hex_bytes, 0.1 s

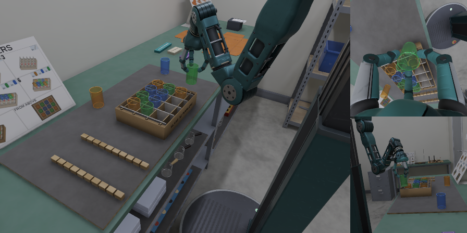R 92 397 861, 0 100 8, 12 8 -99, 43, tips 0 -30 152, 26 15 152, -25 15 152. Base. Camera 569, 3 61 79, 100 -5 0

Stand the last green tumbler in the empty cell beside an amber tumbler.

72B8D17F38027FF780CE3800800800800800800800800800800800800
